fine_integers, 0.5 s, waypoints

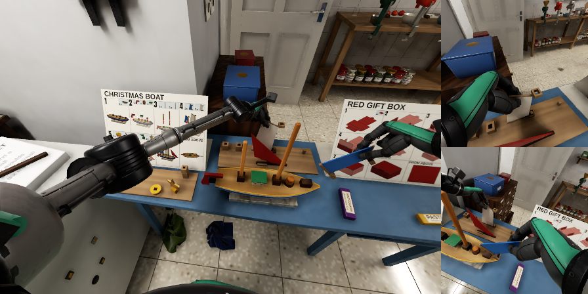R 476 -270 273, 5 40 -91, 99 10 10, 0, tips 15 39 124, 24 51 125, 6 52 125, -10 43 56, -22 42 51. L 675 -37 170, 15 -54 -82, -99 -12 -11, 0, tips 15 -37 124, 23 -52 125, 6 -51 125, -10 -40 66, -22 -39 59. Base. Head 12 45. Camera 93 17 631, 67 15 -73, 21 -98 -1
47600,-26986,27320,-18969,-21421,-5031,0,1522,3880,12395,2388,5069,12539,554,5220,12506,-996,4269,5552,-2189,4164,5071,67463,-3651,16996,20153,-18494,7220,0,1520,-3724,12447,2344,-5200,12541,627,-5141,12536,-968,-4001,6552,-2154,-3895,5925,0,0,0,2127,7872

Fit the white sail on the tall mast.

47607,-26915,27342,-18969,-21421,-5032,0,1839,5724,11677,2008,3914,12032,530,4440,12114,-1013,4253,5562,-2078,3984,5223,67444,-3640,19039,20206,-18544,7135,30,1732,-5674,11666,2131,-4210,12124,569,-4111,12012,-962,-3995,6029,-2016,-3946,5501,14,22,-6,2129,7870
